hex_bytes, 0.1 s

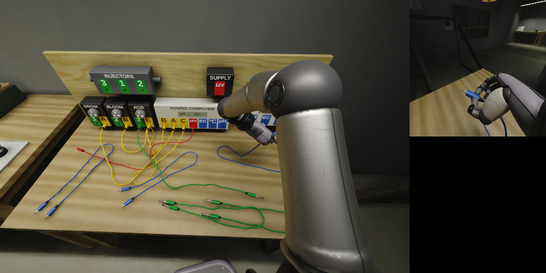R 241 437 393, 66 67 35, 45 3 -89, 1, tips 14 28 90, 15 47 92, 6 37 53, -9 37 47. Base. Head -12 48. Camera 603, 0 74 67, 100 0 0

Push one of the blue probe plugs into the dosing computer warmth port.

78375A78A8F97D3741FFF800800800800800800800800800800800800800800800800800
